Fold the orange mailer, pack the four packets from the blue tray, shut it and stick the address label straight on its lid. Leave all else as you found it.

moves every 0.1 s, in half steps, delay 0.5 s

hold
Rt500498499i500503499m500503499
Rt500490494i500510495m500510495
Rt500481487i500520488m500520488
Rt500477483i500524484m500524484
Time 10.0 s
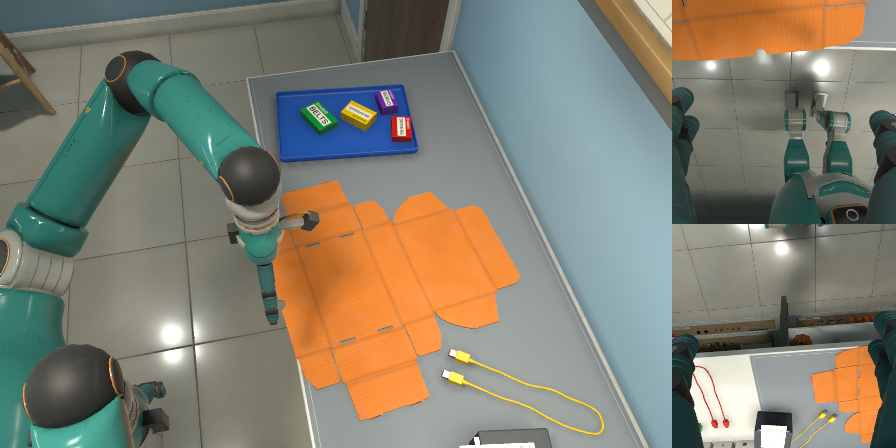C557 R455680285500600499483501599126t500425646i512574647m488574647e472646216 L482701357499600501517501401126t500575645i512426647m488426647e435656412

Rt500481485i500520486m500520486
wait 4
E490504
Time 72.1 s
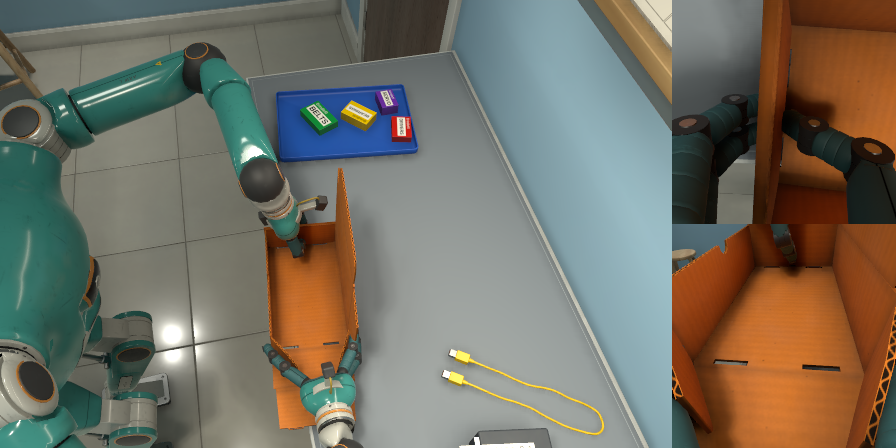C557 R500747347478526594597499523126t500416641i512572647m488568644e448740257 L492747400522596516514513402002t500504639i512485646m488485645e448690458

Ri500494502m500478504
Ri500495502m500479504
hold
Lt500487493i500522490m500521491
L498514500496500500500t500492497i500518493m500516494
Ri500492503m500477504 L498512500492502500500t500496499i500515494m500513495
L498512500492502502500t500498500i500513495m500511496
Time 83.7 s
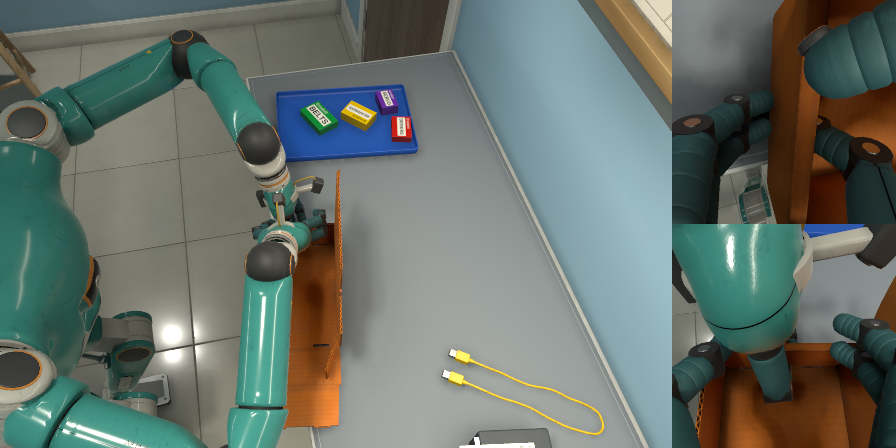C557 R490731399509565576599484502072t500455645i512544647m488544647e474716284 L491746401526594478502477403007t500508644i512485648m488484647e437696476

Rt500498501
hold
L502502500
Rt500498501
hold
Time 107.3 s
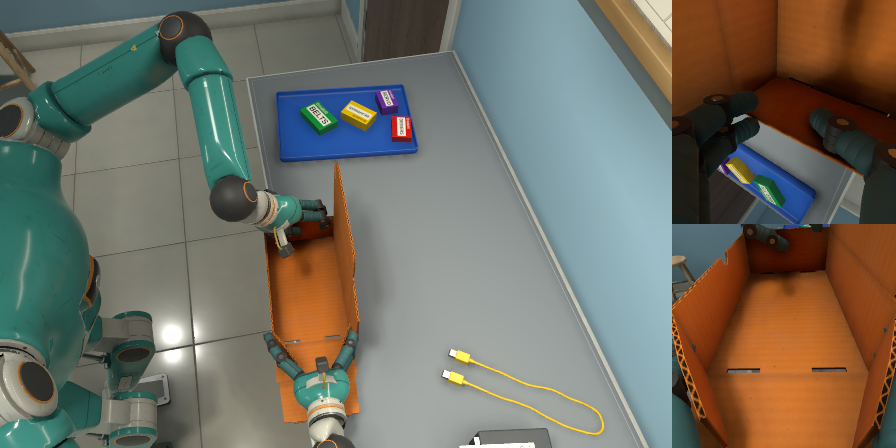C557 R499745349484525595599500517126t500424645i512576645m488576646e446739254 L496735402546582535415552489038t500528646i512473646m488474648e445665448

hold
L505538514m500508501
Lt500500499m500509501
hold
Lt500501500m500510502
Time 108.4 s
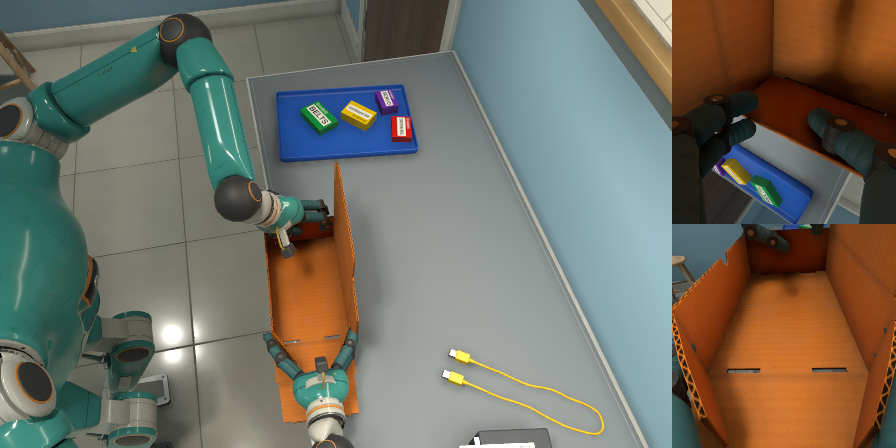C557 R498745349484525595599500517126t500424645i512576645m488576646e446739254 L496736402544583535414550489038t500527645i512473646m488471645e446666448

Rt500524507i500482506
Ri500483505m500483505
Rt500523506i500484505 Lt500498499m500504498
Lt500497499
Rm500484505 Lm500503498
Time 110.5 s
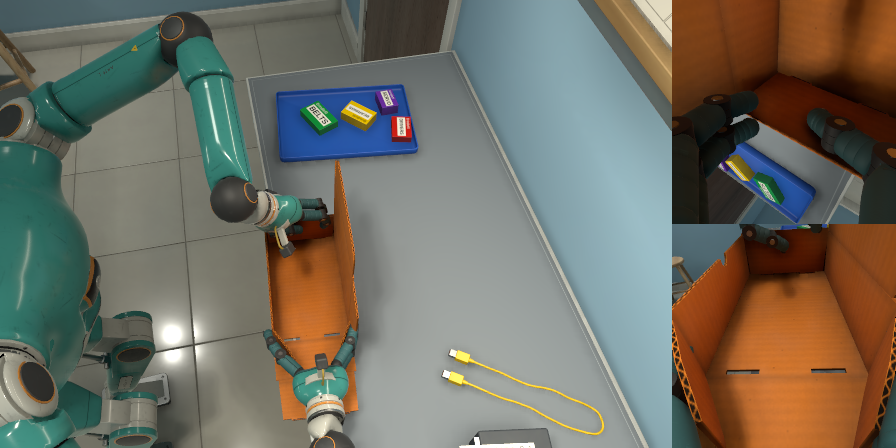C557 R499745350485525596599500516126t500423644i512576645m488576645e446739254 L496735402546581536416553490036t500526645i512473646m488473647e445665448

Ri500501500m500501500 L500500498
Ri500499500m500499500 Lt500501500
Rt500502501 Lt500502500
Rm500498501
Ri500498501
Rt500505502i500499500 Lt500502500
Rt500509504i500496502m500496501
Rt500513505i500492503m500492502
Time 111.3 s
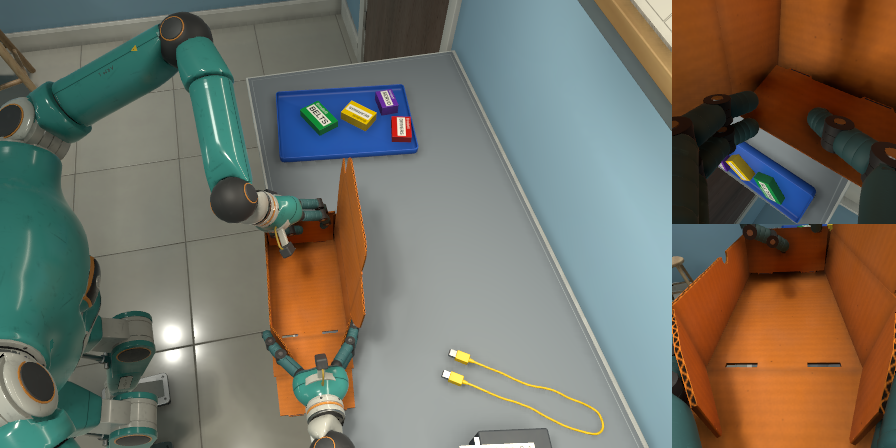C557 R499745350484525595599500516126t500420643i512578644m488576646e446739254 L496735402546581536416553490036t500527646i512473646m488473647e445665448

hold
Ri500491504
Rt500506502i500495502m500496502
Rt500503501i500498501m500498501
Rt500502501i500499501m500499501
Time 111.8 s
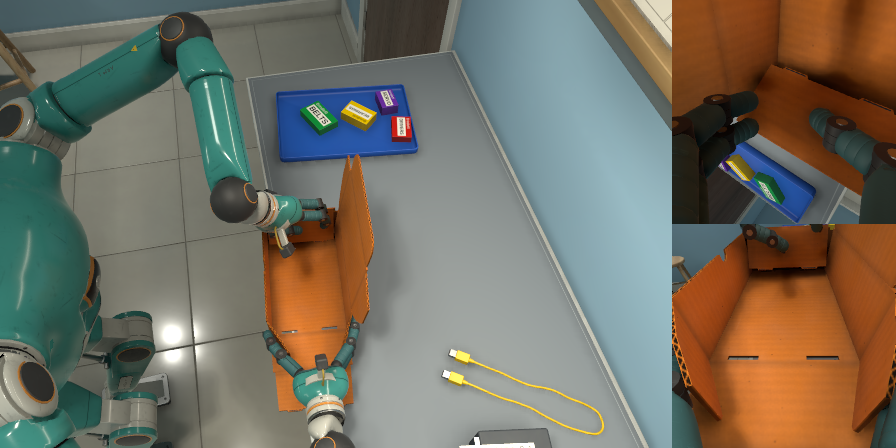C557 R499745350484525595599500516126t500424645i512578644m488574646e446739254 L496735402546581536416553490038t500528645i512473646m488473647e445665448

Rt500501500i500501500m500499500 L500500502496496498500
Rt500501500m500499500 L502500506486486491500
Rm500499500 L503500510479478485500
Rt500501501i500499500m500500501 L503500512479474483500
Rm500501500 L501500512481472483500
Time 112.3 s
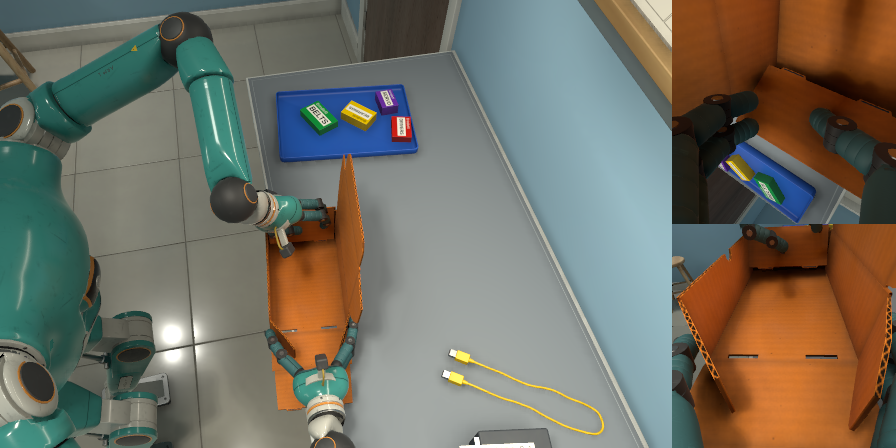C557 R499745350484525595599500516126t500425646i512576645m488573647e446739254 L496735402546581536416553490038t500528645i512473646m488473647e445665448

L501500510483472483500
L501502510485476487500
L502508506490484499500
L502514504494492508500t500500501
L500518504493496512500
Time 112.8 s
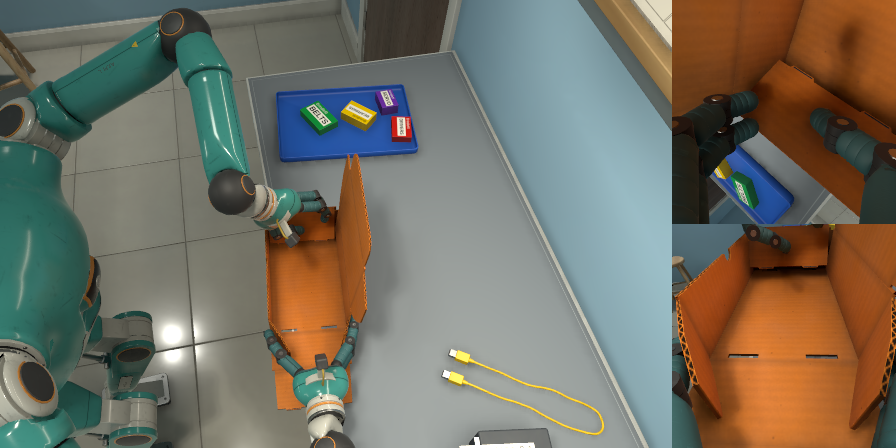C557 R499745350484525595599500516126t500424645i512578645m488575646e446739254 L497735404550580532428559465038t500529645i512473646m488473647e444667453

L500522506495498512500
Lm500504500
Rt500501500
Lt500501500m500507501
Lm500508501
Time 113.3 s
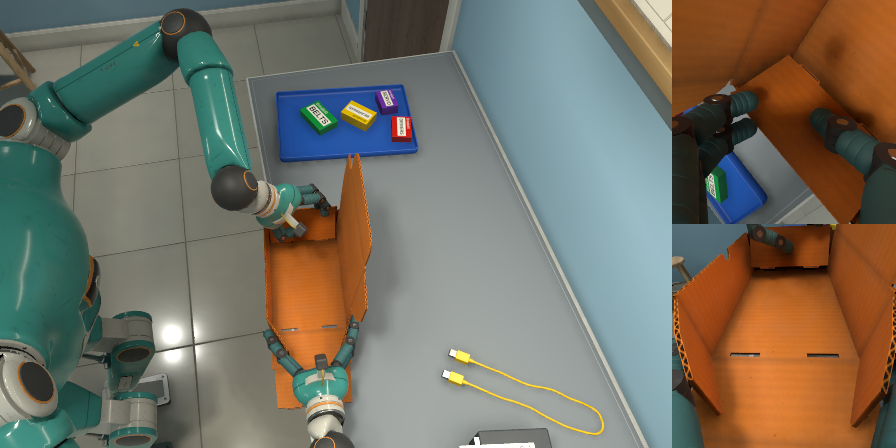C557 R498745350484525595599500516126t500424645i512578644m488575646e446739254 L497735405548582532435557450039t500528646i512473646m488471647e444668454

hold
Lm500509500
R502502498i500499500 Lt500501499m500510500
R505506488498502500500t500501500i500499500 Lm500511500
R507508484498504500500t500499499i500502499m500501499
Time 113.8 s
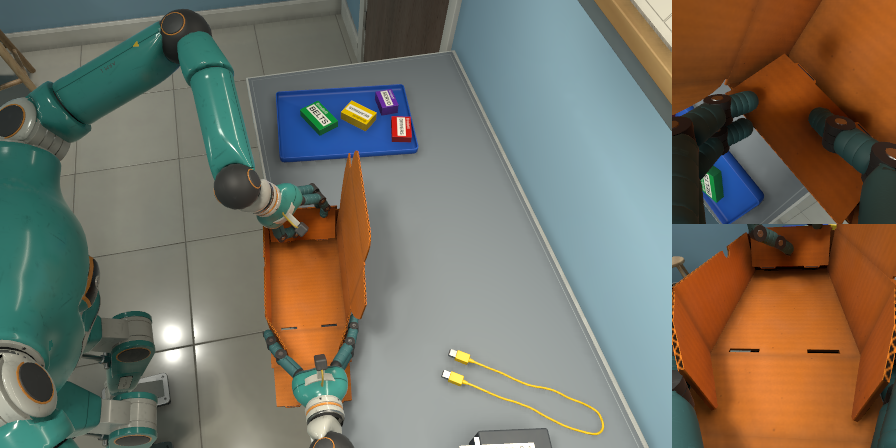C557 R498745350484525596599500516126t500424645i512578644m488575646e446739254 L497736405545583531434555449040t500528646i512473646m488469646e444669454

R504504492500504500500t500497498i500504498m500503498 Lm500512500
R502502500500504500500t500495497i500505497m500505497 Lm500513500
R502500504500504500500t500489494i500510494m500510494
R502498504t500487492i500512492m500513492 Lm500514499
R502498504500504500500i500508495 Lt500499501
Lm500515499
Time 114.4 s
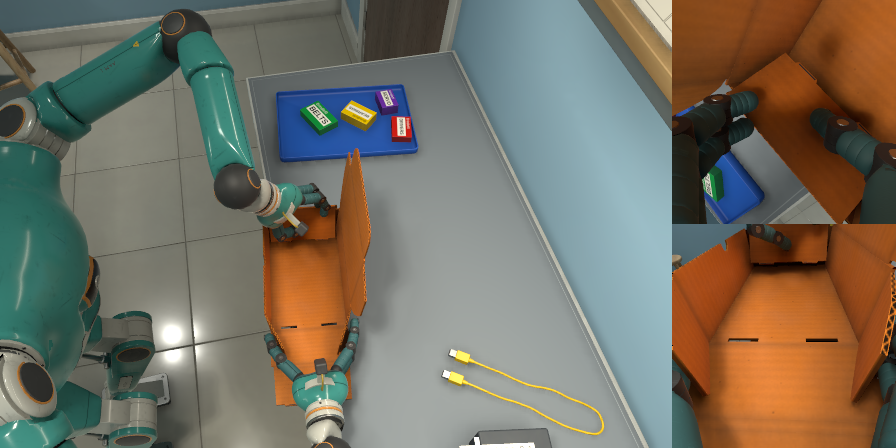C557 R499746348486526596599500514126t500424645i512578644m488575646e444739253 L497735406546583532434556449040t500528645i512473646m488469647e444669454

R500500502500504500500t500498498
R502498508m500501499 Lm500516498
R501498522
R498500534 Lm500517497
R498500536
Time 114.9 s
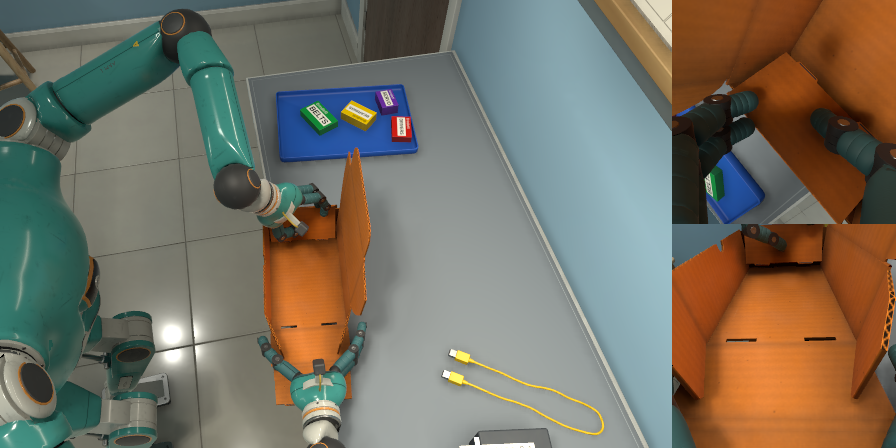C557 R499745348490526596599500511126t500410636i512590637m488588638e443739252 L497735406546583532434556449040t500529645i512473646m488470647e444668454

R498498530 Lm500517497
R499500516 Lm500517497
R502502506 Lm500518496
R502502502
Rt500499500i500500499 Lt500499499
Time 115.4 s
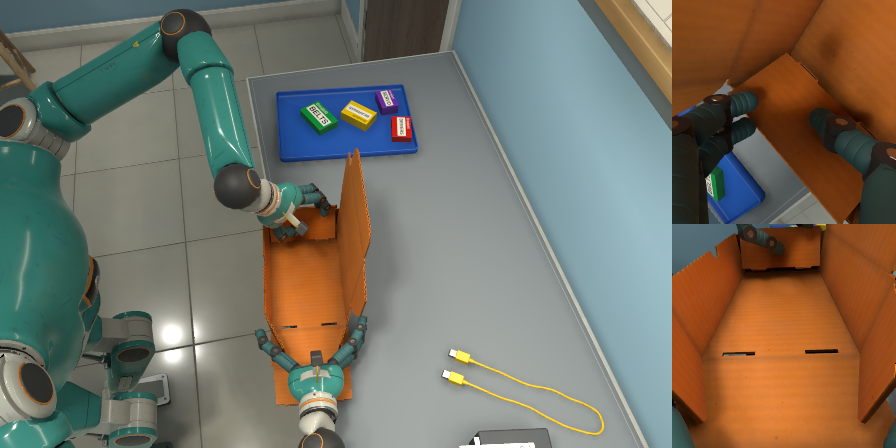C557 R498745354491526596600500509126t500409635i512590637m488590637e445739254 L497735406546583532434556449039t500528646i512473646m488471647e444668454

Lm500518496
hold
R502502502 Lm500518496
R504502502
Rt500501500 Lm500519496
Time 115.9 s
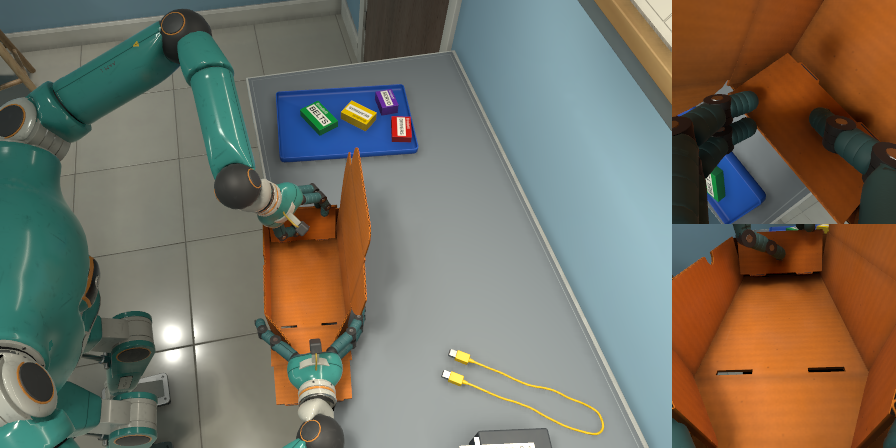C557 R498744356491526596600500509126t500409635i512590637m488590637e446740254 L497735406546583532434556449039t500528646i512473646m488472647e444668454

Lt500501500
Ri500500501
Ri500499501m500497502 Lt500501501
Ri500491507m500488508
Ri500500499m500487509
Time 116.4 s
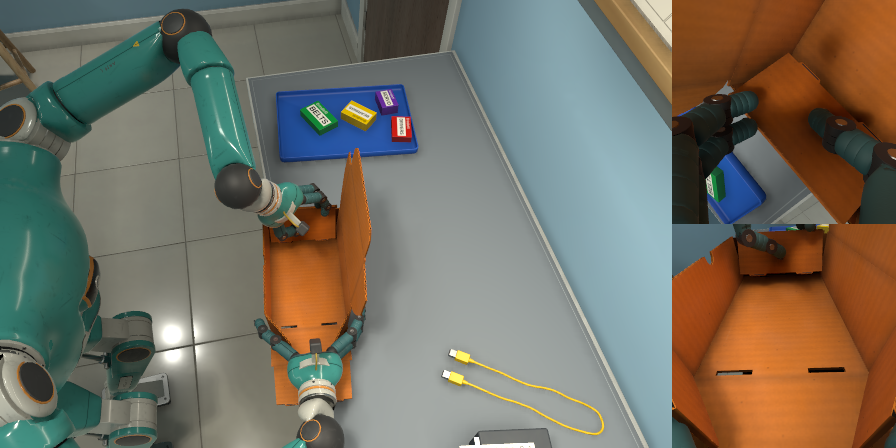C557 R498744357491526596600500509126t500408635i512590636m488590637e446740255 L497735406546583532434556449038t500527645i512473646m488472647e444668454

Rm500488508
Ri500501499m500495502 Lm500520495
Rt500505503i500493504
hold
Ri500495504
Ri500499501
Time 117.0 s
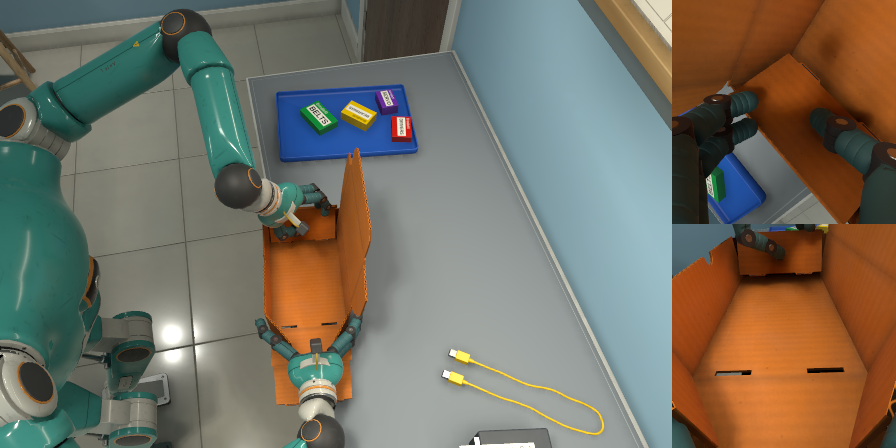C557 R498744357491526596600500509126t500409635i512586639m488582642e446740255 L497735406546583532434556449038t500528646i512473646m488472647e444668454

Rt500502501m500499500
Rm500499501
Rt500502501
Rt500505503i500497502m500496502
Rm500495502 Lm500520495
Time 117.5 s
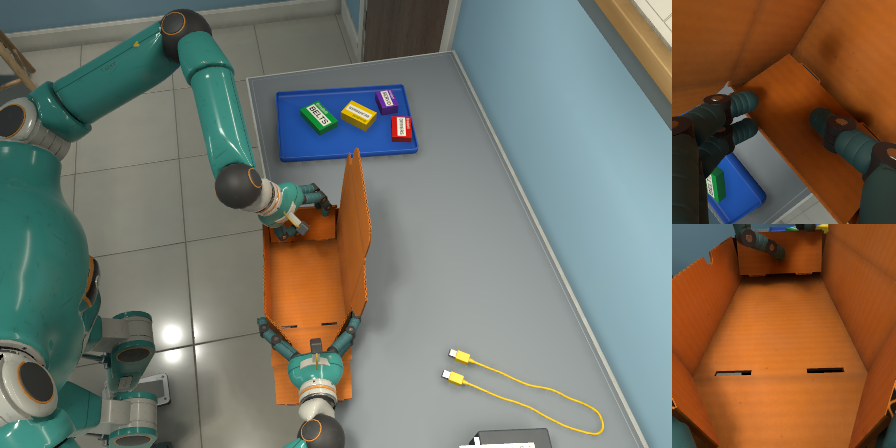C557 R498744357491526596600499509126t500413637i512583641m488577644e446740255 L497735406546583532434556449038t500528646i512473646m488472646e444668454

Rt500506503i500497502m500494502
R504504502t500507504i500497502m500493503
R504510502t500508505m500492504
R502512502t500509505i500497502m500491504
R502512504t500511505i500496502m500489504 Lm500520496
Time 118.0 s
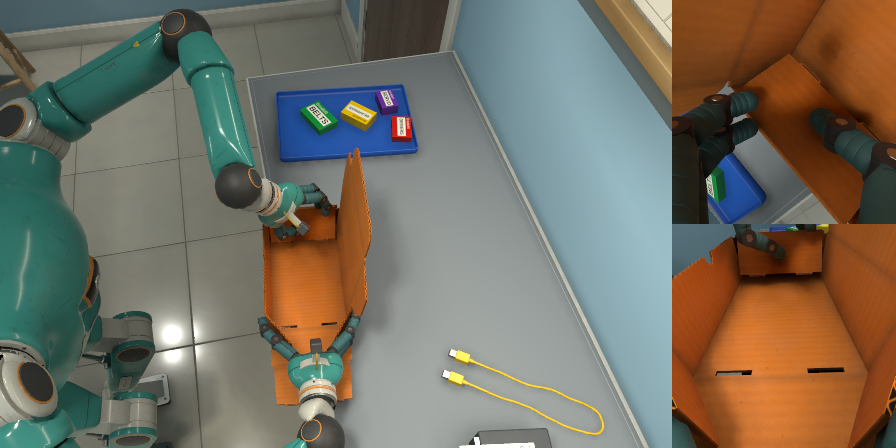C557 R498744357491526596600499509126t500415638i512581642m488576645e446740255 L497735406546583532434556449038t500528646i512473646m488473646e444669454

R502508504t500512506i500495503m500487505
Rt500513506i500495502m500485504 Lm500520496
Rt500515506i500494502m500484504
R500504506t500516507i500494502m500483504
Rt500517507m500483505
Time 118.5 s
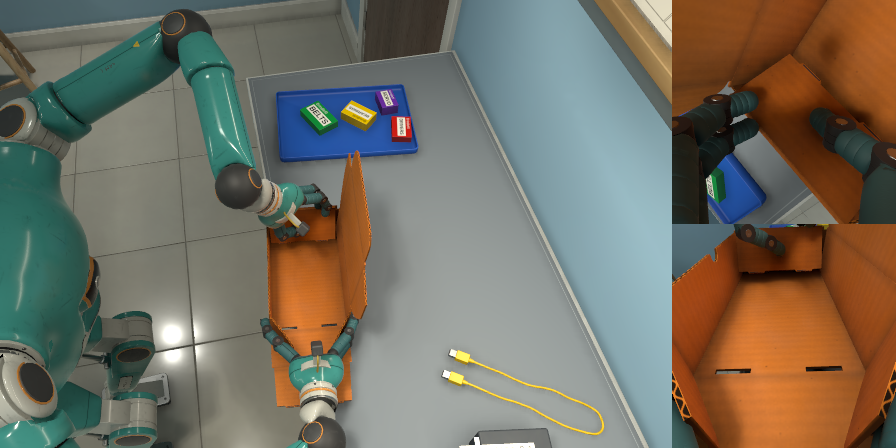C557 R498746356491526596600500510126t500417640i512579644m488574646e446740255 L497735406546583532434556449038t500528646i512473646m488473646e444669454

R502502506t500518507m500482505
hold
Rt500519507i500497501m500479505 L498516506502506502500
Rt500519507m500478505 L496506506508514496500
Rt500520507i500496501m500477505 L498500506512522497500t500500499
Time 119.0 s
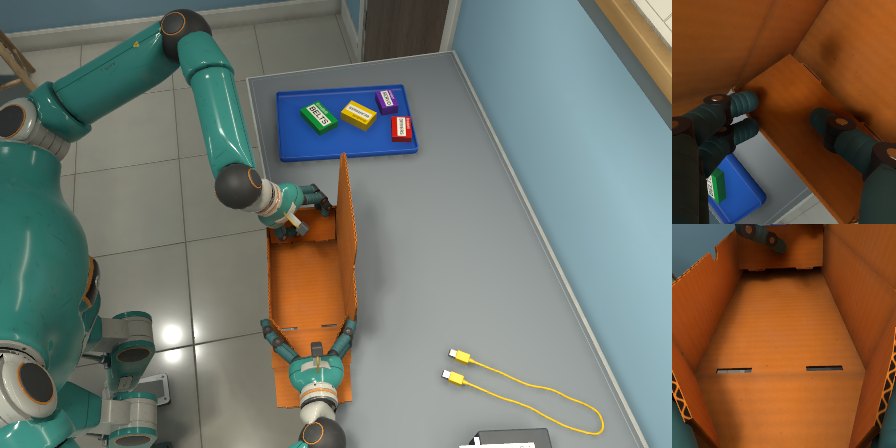C557 R498747356490526596599500510126t500417641i512574646m488571647e446741255 L497735406546583532434556450038t500528646i512473646m488473646e444668454

Rt500518507i500499501m500479505 L502498506516524501500m500515496
Rt500516506m500480505 L506500506518524507500t500499499m500509497
Rt500514506 L506504506518526509500m500503499
Rt500513506i500499501m500481505 L506506506516524509500m500498500
Rt500513505i500499500m500482505 L504506506513518511500m500493502
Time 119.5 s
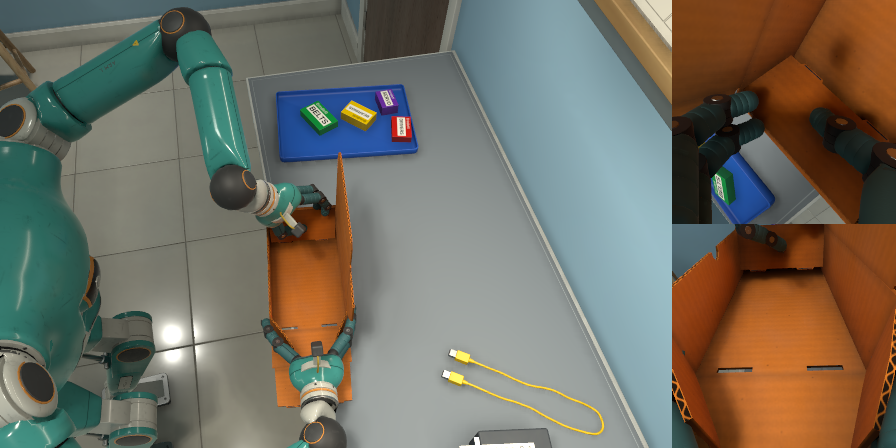C557 R498747356490526596599500511126t500418641i512573646m488571647e446741255 L497734406552579532432561459034t500528646i512473646m488482645e443667455

Rt500512505m500483505 L502508506511516511500m500489503
L500510506512516509500t500500501m500488503
L500508506508510506500m500489503e498494498
L500504504504504504500t500501501m500491502
Rt500511505 Lt500502501
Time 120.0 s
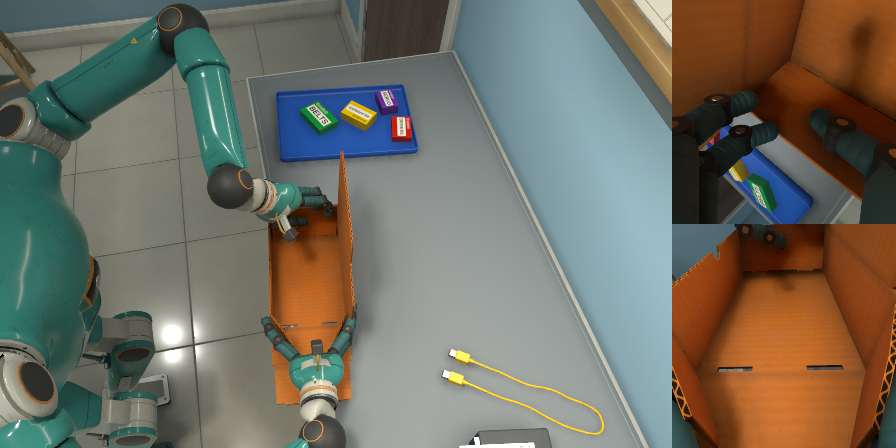C557 R498747357491526596600500510126t500418641i512574646m488572647e446741255 L498734408553578533421560484030t500528645i512473646m488487643e443666455

Lm500499500
hold
Lt500503500
hold
L502504502
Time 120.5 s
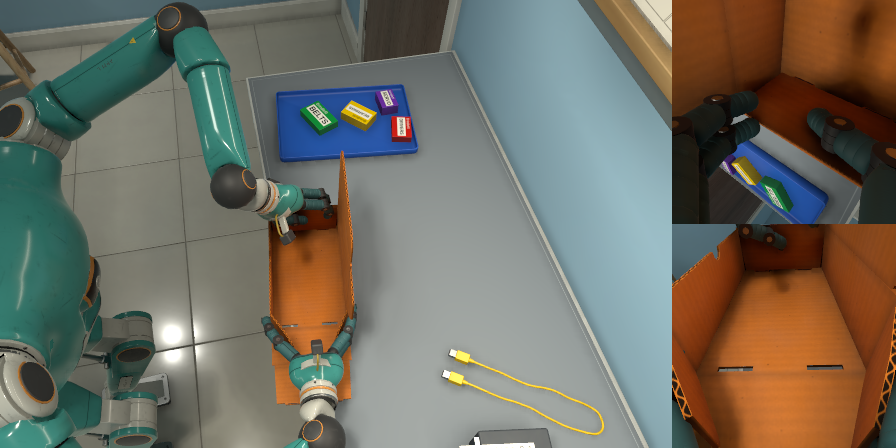C557 R498747357491526596600500510126t500418641i512574646m488572647e446741255 L498736408551579533418556493037t500527645i512473646m488472647e443666455

L500506502500502504500t500503501
L500506502502502504500
L500506502502502502500
L500506504502502502500
L500506504502504502500
L500506504504504502500m500502499
L500506506t500501500
L500504506502502502500
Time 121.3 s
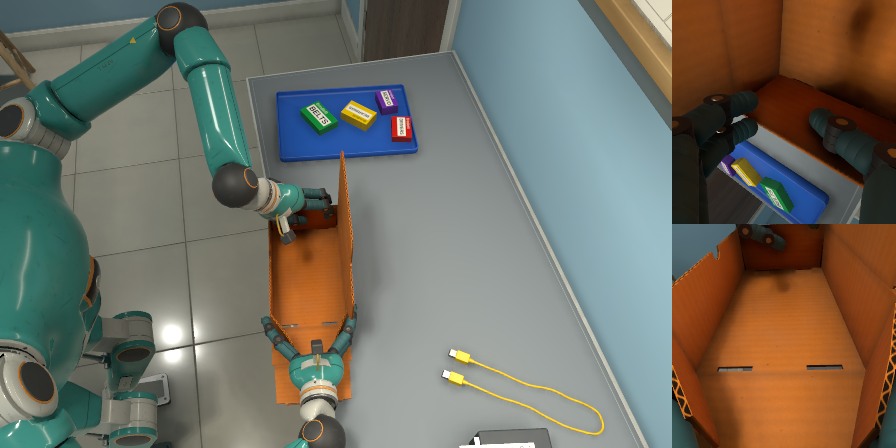C557 R498747357491526596600499510126t500418642i512574646m488572647e446741255 L498736409551580533417555494039t500528646i512473646m488472647e443666455

L500504506502502502500m500503500
L500504506502502502500
Lm500504500
hold
Lm500504500
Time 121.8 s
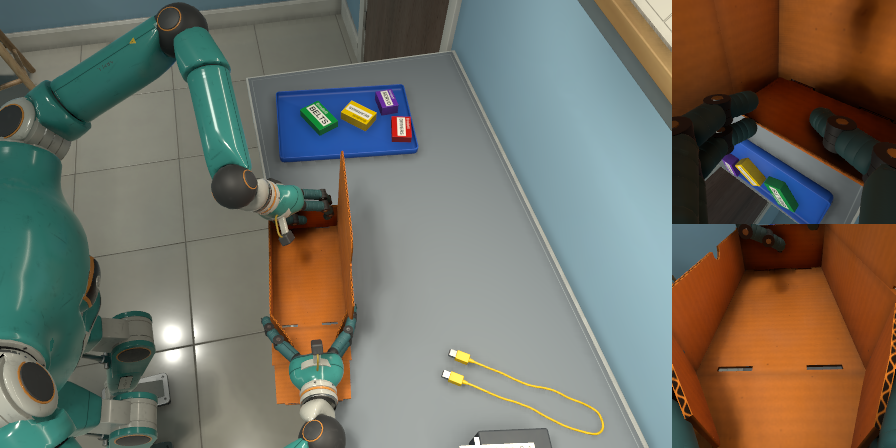C557 R498747357491526596600500510126t500418641i512574646m488572647e446741255 L498736409551579533417555497039t500528646i512473646m488472646e442666455

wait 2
L500500502500498496500m500505500
L500494500496496492500
L494494500496498492500t500499500
L488498499500500494500m500501500
L486500499m500498500
L486500499500500498500m500497500
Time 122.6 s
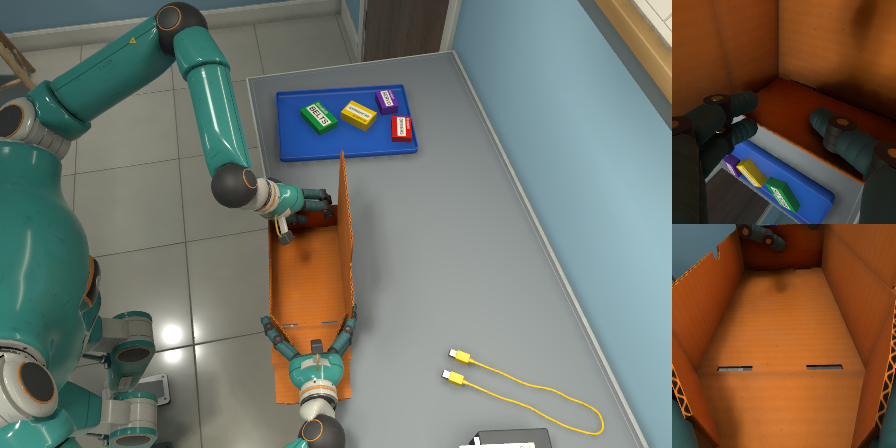C557 R498747357491526596600499509126t500418641i512574646m488572647e446741255 L498736409552579533417555497039t500529646i512473646m488472647e442666455

hold
Rt500510504i500492503m500487503 L496500500
hold
hold
Ri500496501m500489503
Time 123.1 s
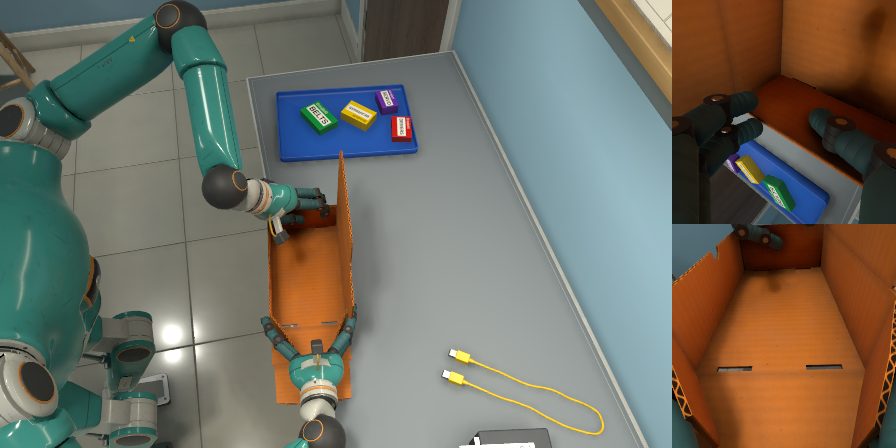C557 R498747357491526596600499510126t500417641i512574646m488571647e446741255 L496735409555577532420560495036t500528646i512473646m488476647e442665456

Lt500501499
hold
L498506504504502502500
Rt500510504i500496502 L498510506504504506500t500501500
L498514508502504508500
L498514508502502506500
L498516508502502506500t500503501
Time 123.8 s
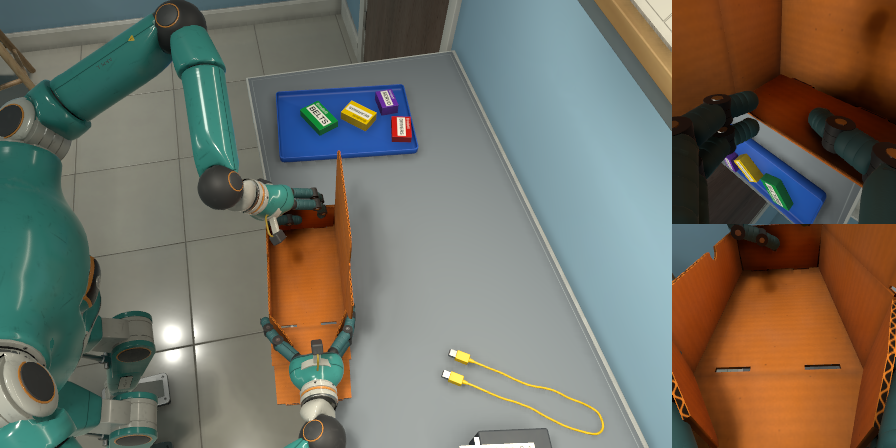C557 R498747357490526596599499510126t500416640i512571647m488570648e446741255 L495735408556577532420560495037t500528645i512473646m488473647e442665456

L498520510502502508500t500504501
L497522512500500508500t500505501
L499524512499500510500m500503501
Rt500510505i500494502 L499526512t500507501m500504501
Lt500508502m500505502
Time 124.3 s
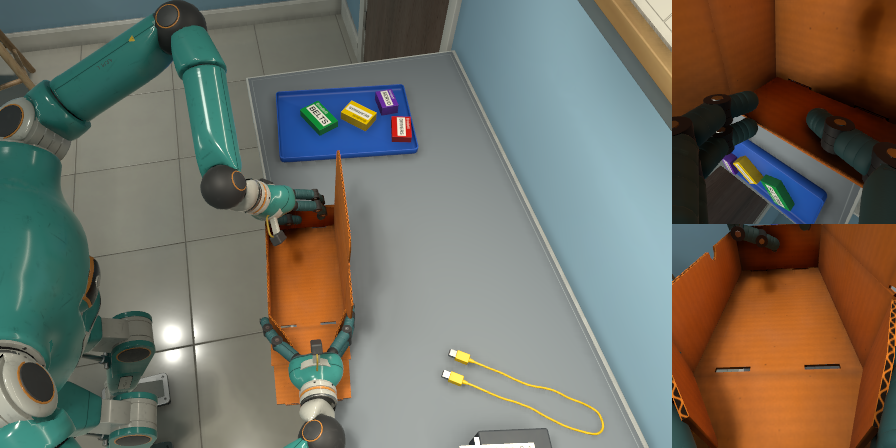C557 R498747357491526596600499510126t500416640i512571647m488570648e446741255 L495736409553578532418557497036t500525644i512473646m488472646e442666456

hold
Lt500509502m500506502
Lt500509502
Lt500510502m500507502
hold
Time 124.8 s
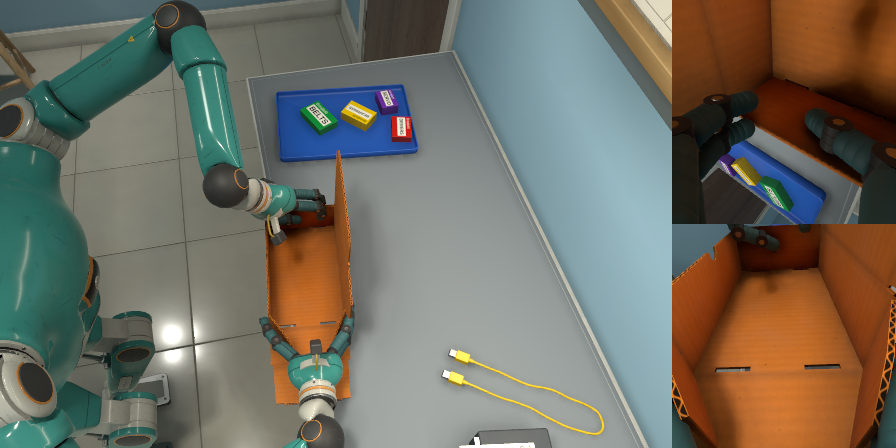C557 R498746357491526596600499509126t500416640i512571647m488570648e446741255 L495737409552580532417555497036t500525645i512473646m488470645e442666457

L499528512t500510502m500507502
L499532514500498508500t500510501m500508501
Ri500493502 L499534514t500510501m500508501
L499538514500498508500t500510501
L499540514m500508501
L499542516498498508500m500509501
L499544516498496508500t500507500
L499546516498496508500
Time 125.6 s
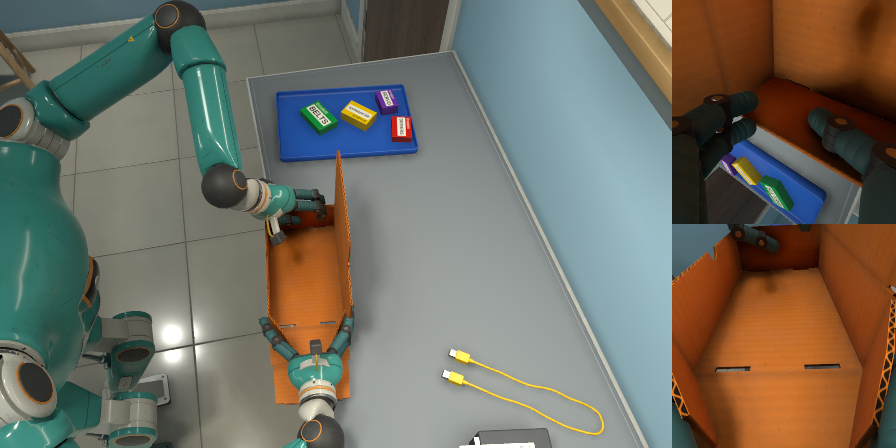C557 R498746357491526596600499510126t500416640i512571647m488570648e446741255 L495736409553579532417556497039t500528646i512473646m488471646e442666457

hold
L499544516499498510500t500505500m500511501
Lt500504500
Lt500503500m500512501
Lm500513501
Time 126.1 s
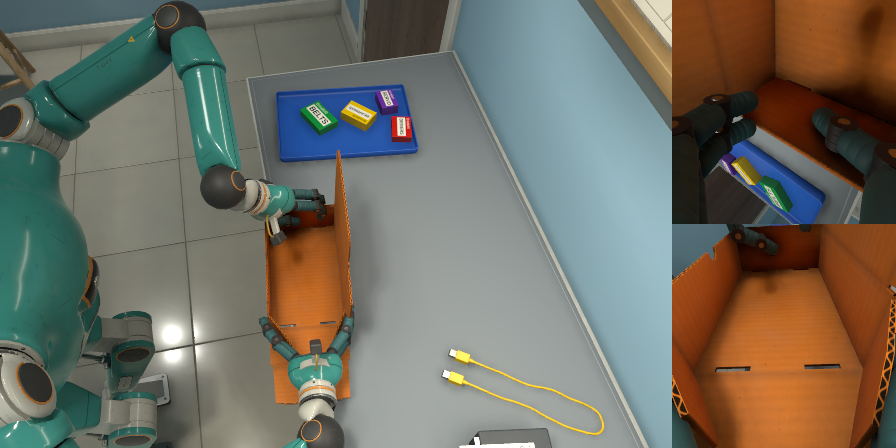C557 R498746357491526596600499510126t500416640i512571647m488570648e446741255 L495737409554578532419558495042t500531646i512473646m488471646e442666457

Lt500502500
Rt500513506i500490504m500486504 Lm500514501
Rt500525509i500479505m500476505 Lt500501500
Rt500534510i500471505m500468505 Lm500515501
Rt500535510i500471505 Lt500501500m500516501
Rt500541511i500467504m500464502 Lt500500499
Lm500517501
Rt500540511i500467504 Lt500499499
Rt500539511i500468504 Lm500517500
Lt500501500m500517500
hold
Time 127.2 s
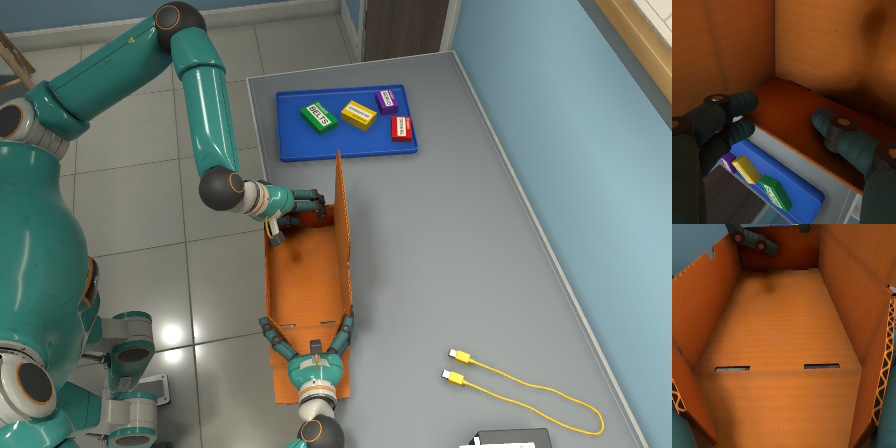C557 R498746357491526596600499510126t500416640i512569648m488568648e446741255 L495737409555577532419559496041t500530646i512473646m488470647e442667457

Lm500518499
hold
L499546516503498514500
L499546516511500517500m500519499
L499546516515500519500t500503500
Rt500538511i500468504 L499544518515502519500
L499544518t500504501m500520498
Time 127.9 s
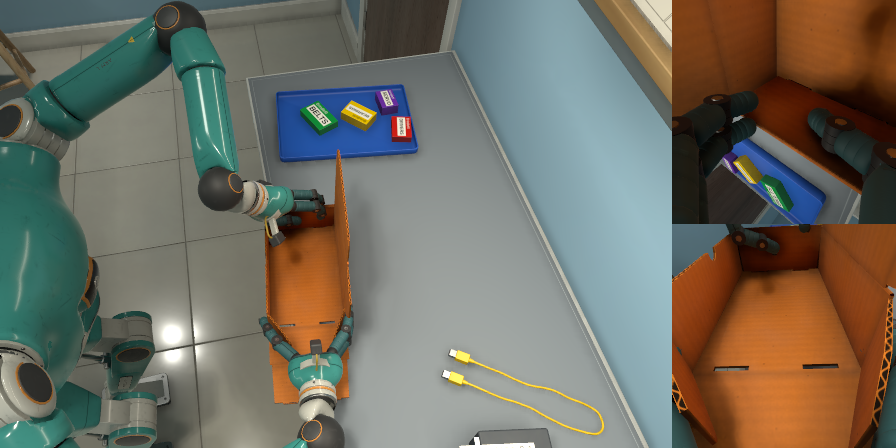C557 R498746357491525596600499510126t500415640i512567648m488567648e446741255 L495737409555577532420560496038t500527645i512473646m488471647e442666457

L499542520505500514500m500521497
Lm500522496
Rt500537511 Lt500505501
R506504496498500502500 Lm500523496
Lm500524495
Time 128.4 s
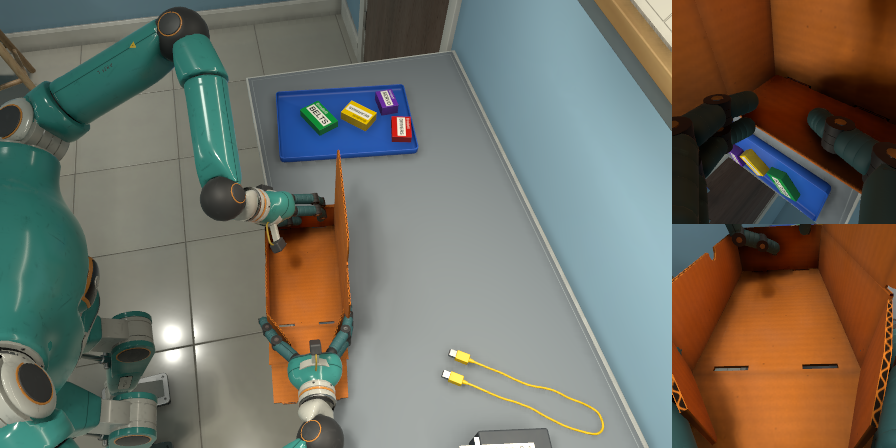C557 R498746357491525596600499509126t500415640i512567648m488567648e446741255 L495737408553575540418557503038t500527645i512473646m488470648e444666451

Lt500506501
L499542522499500512500m500525494
L499542522497498512500
Rt500536511i500467504 L499542520496498510500t500506501m500526493
L499544520492496510500t500507501
L499544520492496510500t500506501m500526493
L497544520494496510500m500527494
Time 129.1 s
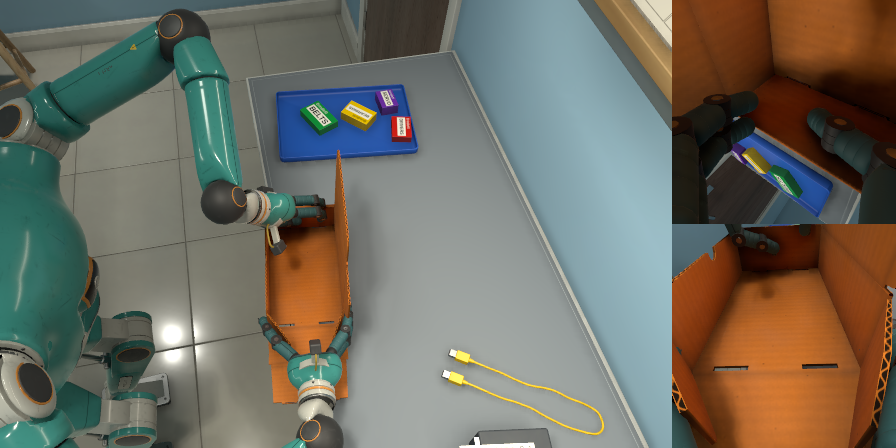C557 R498746357491526596600499509126t500415640i512567648m488567648e446741255 L495737408553575540418557503038t500527645i512473646m488470648e444666451

Lm500528494
hold
Lt500503500m500529494
Rt500531511i500469504m500469503
Rt500526510i500475504m500474503 Lt500502500
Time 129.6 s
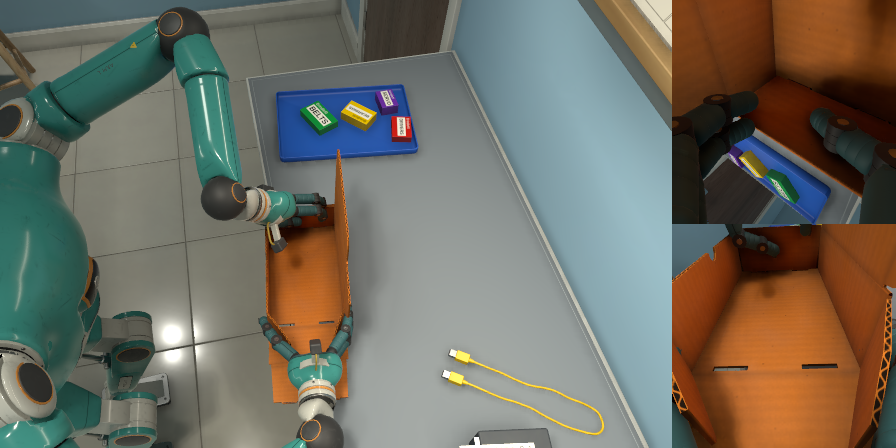C557 R498746357491525596600500509126t500415640i512567648m488566648e446741255 L496737408554575537419559500041t500529646i512473646m488470646e444667453

Rt500523509i500479504m500478503 Lm500530493
Rt500521509i500483504m500481503 Lt500501500m500531493
Rt500520509i500486503m500482503
Rt500519509i500488503m500484503 Lm500532493
Rt500518508i500489502m500485502 Lt500500501
Rm500486502 Lt500499500m500533493
R504504498i500490502
Rt500517507m500486502 Lm500534492
Ri500490503 L497542520497498514500t500499500m500535492
Rm500486503 L497544520499498514500
L497544520499498514500
L497544522499500514500t500499499m500535491
hold
L497544522499500516500m500535490
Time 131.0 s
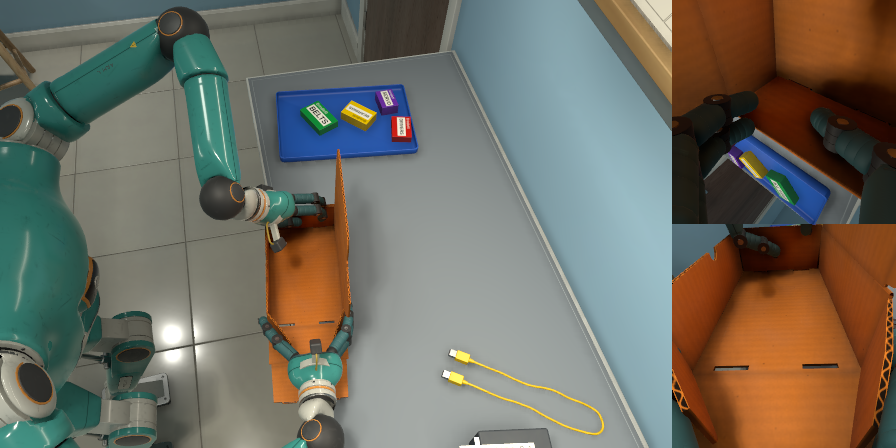C557 R498746357491526596600500510126t500415640i512568648m488568647e446741255 L495737408555575537419559500040t500529646i512473646m488470647e444667453

Lm500535490
Lt500499499
Lt500498499
Lm500536489
hold
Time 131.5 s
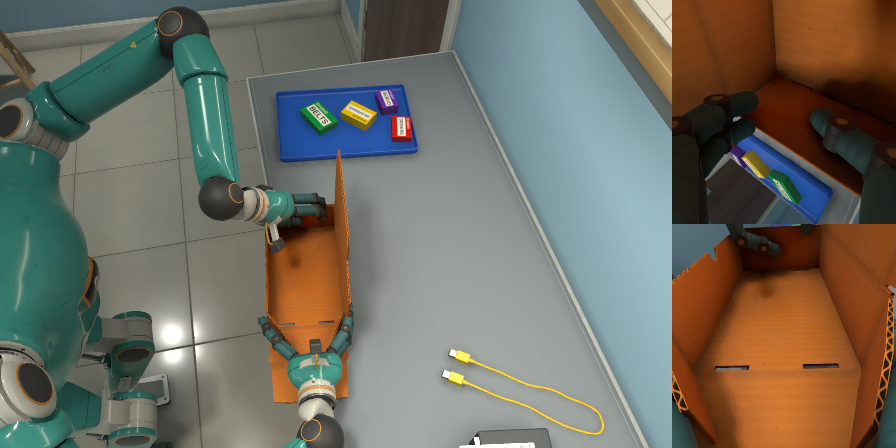C557 R498746357491526596600500509126t500415640i512569648m488568647e446741255 L496737408556574537420559502040t500529645i512473646m488471647e444667453

L497548522
L495550522497500514500
L495552522
L495554522495500516500
Lm500537488
L497554522t500499500
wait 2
L497544520497500514500e499510510
L497532518497500512500
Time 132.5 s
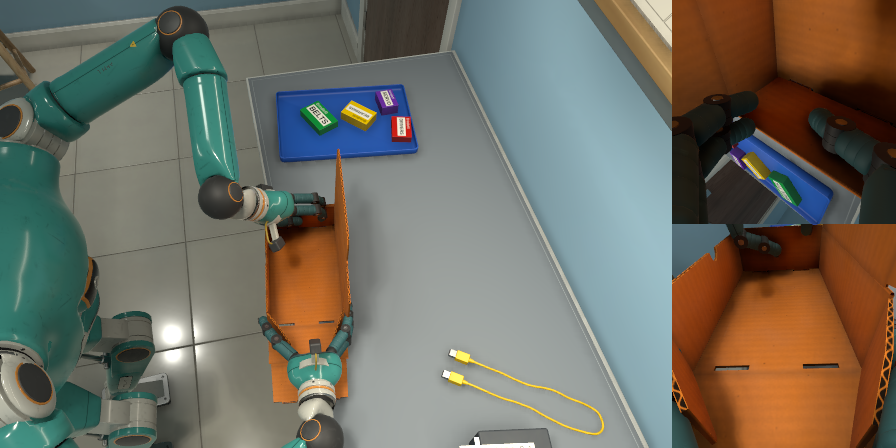C557 R498746357491526596600500509126t500415640i512569648m488568647e446741255 L495737409556574536420560502039t500527645i512473646m488470647e443667454

L497522516498500510500m500537488
L495512514498500508500
L495502512498500504500t500499500m500536487
L496496508496498502500
L496498508494496502500m500527488
L498506508490494503500t500498499m500518491
